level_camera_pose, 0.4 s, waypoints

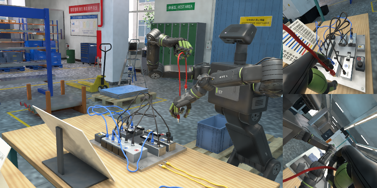R 223 106 1252, 37 79 -49, 72 -58 -39, 0, tips 16 40 106, 19 49 108, 7 45 63, -10 43 56, -22 42 51. L 204 387 1226, 3 96 27, 99 0 -11, 32, tips 15 -23 124, 23 -69 125, 6 -70 125, -10 -40 66, -22 -39 59. Base. Camera 612, 1 23 97, 100 -3 0
R556527563537579451572442461000t500500500i500500500m500500500r500500500l500500500 L551597557503596527599500489032t500500500i500500500m500500500r500500500l500500500 B500500500

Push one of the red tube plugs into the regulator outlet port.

Rt503506498i502494496m500499500l501500501
